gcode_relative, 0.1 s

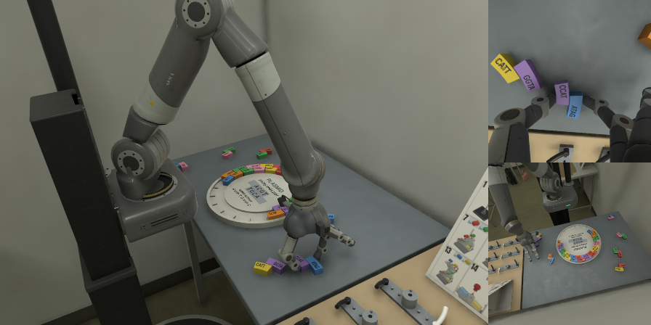R 368 -279 29, 2 0 -100, 100 4 2, 48, tips 0 -37 176, 30 125 157, 0 34 178, -30 124 157. Base. Camera -64 -889 720, 37 80 -47, 88 -46 -9

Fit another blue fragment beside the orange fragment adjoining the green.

G91 G1 X0.0 Y1.0 Z4.8 A0.0 B0.0 C0.0 S31.0
M100 (thumb) 0.0 1.2 0.0
